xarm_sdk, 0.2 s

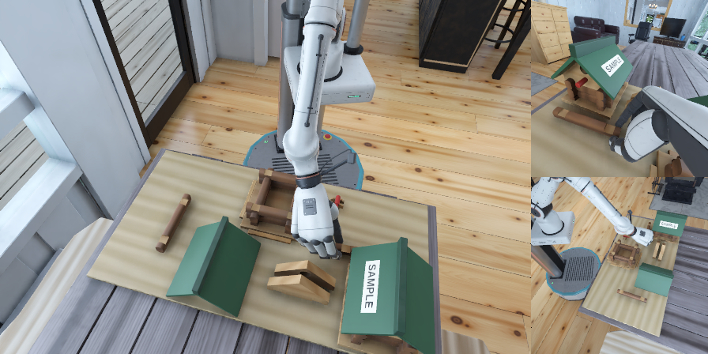R 754 -84 37, 14 43 -89, 95 -32 -1, 8, tips 22 45 175, 22 87 177, 9 62 104, -14 57 93, -30 56 83. Base. Camera 1177 -322 872, -63 7 -77, 10 99 0
arm.set_servo_cartesian([753.8, -83.6, 37.5, -179.6, -27.1, 71.4])
arm.set_gripper_position(52)
arm.move_thumb(21.5, 44.9, 175.5)
arm.move_index(22.2, 86.9, 176.9)
arm.move_middle(8.6, 62.3, 104.1)
arm.move_ring(-14.1, 57.5, 92.6)
arm.move_little(-30.1, 55.6, 83.4)
base.move(0.0, 0.0, 0.0)

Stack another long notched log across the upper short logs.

arm.set_servo_cartesian([753.8, -83.5, 37.8, -179.7, -27.0, 71.4])
arm.set_gripper_position(59)
arm.move_thumb(21.5, 43.3, 175.5)
arm.move_index(22.2, 88.5, 177.2)
arm.move_middle(8.7, 62.1, 105.0)
arm.move_ring(-14.1, 57.6, 94.0)
arm.move_little(-29.9, 55.1, 84.8)
base.move(0.1, 0.0, 0.0)
